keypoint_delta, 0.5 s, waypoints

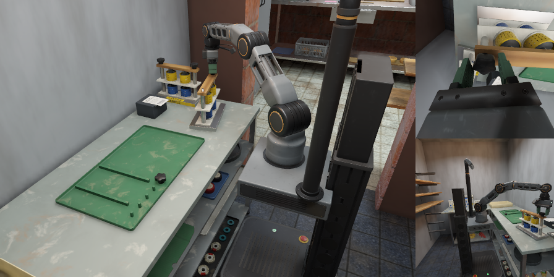R 12 552 1476, 0 100 0, 2 0 -100, 50. Base. Camera 1575, -1 55 84, 100 2 0

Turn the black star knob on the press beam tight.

R500500499443500470557500534 B500500500
